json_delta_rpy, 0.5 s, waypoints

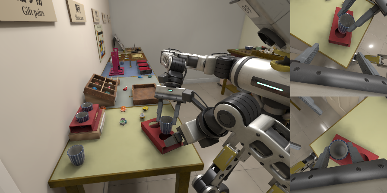R 396 -139 924, 40 40 -82, 71 -70 1, 48. L 396 -34 930, 4 -64 -77, -100 -7 0, 103. Base. Camera 636 265 1248, -33 -84 -44, -92 38 -3

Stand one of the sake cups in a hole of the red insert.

{"right": {"position": {"x": 2.4, "y": 5.9, "z": -5.9}, "rotation": {"roll": 0.0, "pitch": 0.1, "yaw": -0.8}, "grip": 0.35}, "left": {"position": {"x": -0.2, "y": 0.0, "z": -0.1}}, "base": {"forward": -0.2, "left": 0.0, "turn_left": 0.0}}
